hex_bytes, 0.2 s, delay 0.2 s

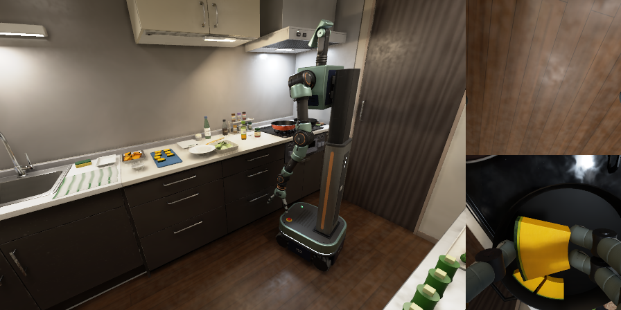R 693 315 1999, -1 100 -3, -10 3 99, 42, tips 0 -31 145, 12 29 147, -12 29 147. L 276 855 1137, -13 99 0, 68 9 -73, 126, tips 0 75 145, 12 -74 147, -12 -74 147. Base. Camera 1359, -2 36 93, 100 6 0

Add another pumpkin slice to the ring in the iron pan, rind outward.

70376E9228D280D7C2C86800800800800800800800800800800800800800800800000800800800800800800800800800800800800
